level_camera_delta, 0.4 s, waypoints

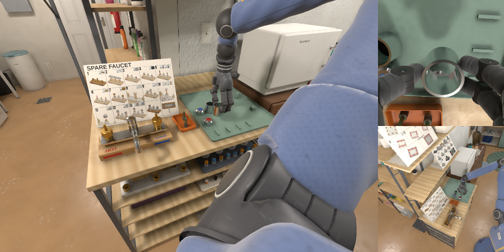R 145 422 705, -1 100 1, 37 1 -93, 43, tips 0 -33 176, 15 33 178, -15 33 178. Base. Head -56 37. Camera 520, 0 61 79, 100 0 0

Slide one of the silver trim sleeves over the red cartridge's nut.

R376450451499499500485t500512497i500491498m500490498 B500500500
